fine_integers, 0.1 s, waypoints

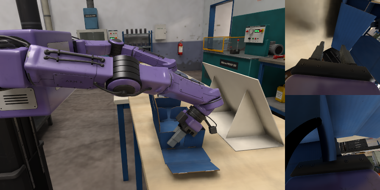R 507 -95 33, -66 -4 -75, 5 -100 0, 6. L 524 232 89, -35 -60 -72, 0 -77 64, 52. Base. Camera 372 -675 413, 6 95 -31, 100 -7 -4
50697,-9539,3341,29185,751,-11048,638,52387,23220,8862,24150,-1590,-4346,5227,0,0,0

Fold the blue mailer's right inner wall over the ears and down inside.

50495,-9602,3057,29095,771,-11179,401,52605,17669,7279,24762,-1770,-5679,5228,2,0,9
